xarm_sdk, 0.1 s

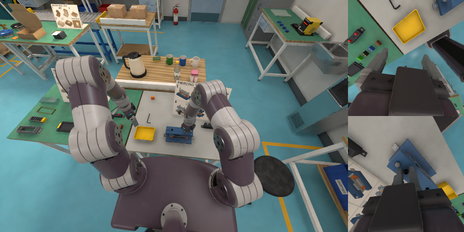R 404 -45 126, 0 0 -100, -83 56 0, 19. L 380 311 262, -1 -1 -100, -70 -71 1, 94. Base. Camera 12 9 916, 54 6 -84, 10 -99 0
right.set_servo_cartesian([404.1, -45.2, 126.1, -180.0, -0.3, -124.0])
right.set_gripper_position(174)
left.set_servo_cartesian([379.6, 311.1, 262.1, 179.2, 0.1, -44.8])
left.set_gripper_position(850)
base.move(0.0, 0.0, 0.0)

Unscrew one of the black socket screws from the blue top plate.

right.set_servo_cartesian([404.0, -44.6, 126.3, -179.6, -0.1, -123.5])
right.set_gripper_position(2)
left.set_servo_cartesian([379.5, 311.2, 262.1, 179.2, 0.1, -44.8])
base.move(0.0, -0.1, 0.0)
